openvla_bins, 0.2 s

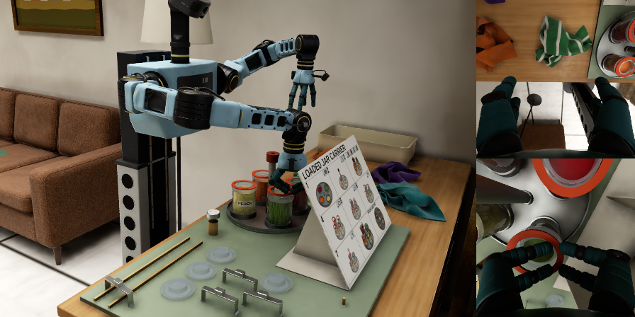R 153 106 1283, -4 95 31, 98 9 -16, 7, tips 19 -11 109, 19 12 109, -19 12 109, -19 -11 110. L 236 -196 1604, -3 95 31, -52 25 -82, 112, tips 19 66 131, 19 -66 131, -19 -66 131, -19 66 131. Base. Camera 611, 3 -95 -31

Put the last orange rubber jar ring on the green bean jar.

128 129 129 128 128 128 9 128 125 130 128 132 131 128 133 132 128 123 131 128 128 128 128 128 128 255 128 128 128 128 128 128 128 128 128 128 128 128 128 128 128
